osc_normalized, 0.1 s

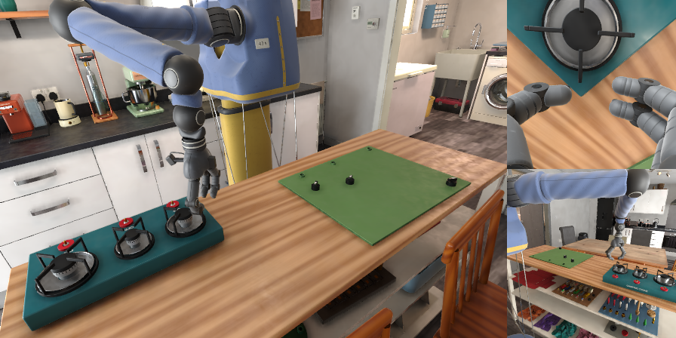R 625 -613 128, -4 2 -100, -70 71 4, 44, tips 0 -34 158, 15 32 160, -15 33 160. Base. Camera 1281 -839 584, -76 46 -47, 55 83 -7

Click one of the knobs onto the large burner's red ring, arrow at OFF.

[0.053, 0.143, 0.009, -0.009, -0.017, 0.007, 0.42, 0.000, 0.000, 0.000, 0.000, 0.000, 0.000, 0.000, 0.000, 0.000, 0.000, 0.000, 0.000]
